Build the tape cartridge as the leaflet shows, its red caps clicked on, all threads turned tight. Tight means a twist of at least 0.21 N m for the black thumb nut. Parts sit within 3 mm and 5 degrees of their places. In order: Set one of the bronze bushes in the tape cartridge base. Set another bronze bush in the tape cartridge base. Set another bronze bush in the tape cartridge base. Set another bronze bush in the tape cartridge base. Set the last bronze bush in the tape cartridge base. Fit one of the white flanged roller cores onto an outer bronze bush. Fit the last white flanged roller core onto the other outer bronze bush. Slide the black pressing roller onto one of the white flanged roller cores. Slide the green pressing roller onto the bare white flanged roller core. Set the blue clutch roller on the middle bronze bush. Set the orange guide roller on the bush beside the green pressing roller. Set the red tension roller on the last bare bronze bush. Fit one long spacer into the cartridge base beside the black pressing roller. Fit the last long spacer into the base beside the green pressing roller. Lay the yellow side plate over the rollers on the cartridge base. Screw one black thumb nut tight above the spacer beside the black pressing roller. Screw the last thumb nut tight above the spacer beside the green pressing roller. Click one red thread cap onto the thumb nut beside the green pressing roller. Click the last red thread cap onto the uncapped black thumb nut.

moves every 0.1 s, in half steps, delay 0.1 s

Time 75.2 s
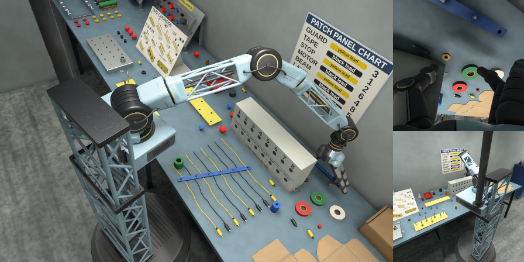C549 R657791437491598481580495440089t500443676i530622659m500555678r470625657e566665473

hold
hold
hold
hold
R496518498
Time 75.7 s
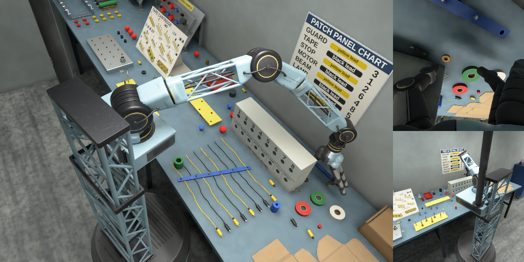C549 R657793437492598481580495440089t500443676i530622659m500555678r470625657e567666473

R492534498
R494544498
R498538500
R500532500
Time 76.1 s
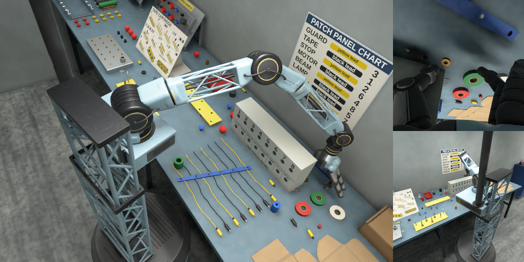C549 R656799437491598481580495440089t500443676i530622659m500555678r470625657e567669473

R500524500
R504512498
R506508496
R510508492
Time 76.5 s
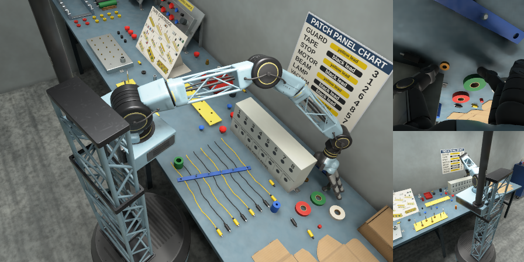C549 R656803437491598481580495440089t500442676i530622659m500555678r470625657e569672472

R514508488500502498500
R518506484500502496500
R522506482502500494500t500504501
R522506480t500505501
